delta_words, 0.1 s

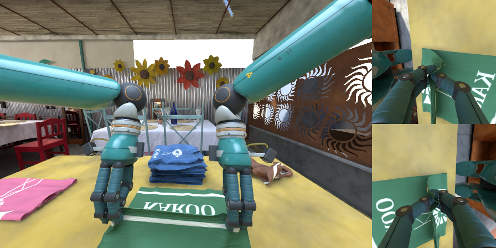R 89 210 191, -3 92 -40, -3 -40 -92, 0, tips 0 -5 146, 12 -1 146, -12 3 146. L -135 205 203, -2 91 -41, 5 41 91, 0, tips 0 0 144, 12 -4 147, -12 -3 147. Base. Head 0 10. Camera 1099, 0 17 98, 100 0 0

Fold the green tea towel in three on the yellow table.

R up 15 near 16 tipaway 2t500526484i500482490m500481490 L left 1 up 18 near 14 tipaway 2 open 1t500479487i500521488m500521488
